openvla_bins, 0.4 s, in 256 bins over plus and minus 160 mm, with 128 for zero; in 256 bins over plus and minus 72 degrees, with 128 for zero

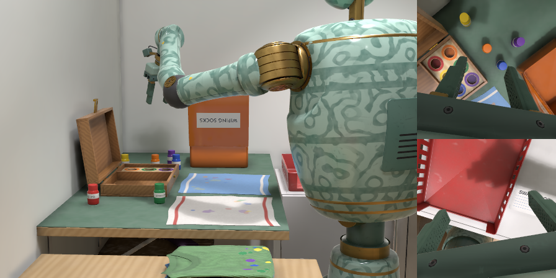R 469 -54 1931, -11 92 37, 89 -7 44, 110. L -166 -129 1864, -21 89 40, 80 -8 59, 53. Base. Camera 399, 0 -99 -15

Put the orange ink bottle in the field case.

128 128 128 128 128 128 255 128 188 139 128 129 128 124 128 128 128
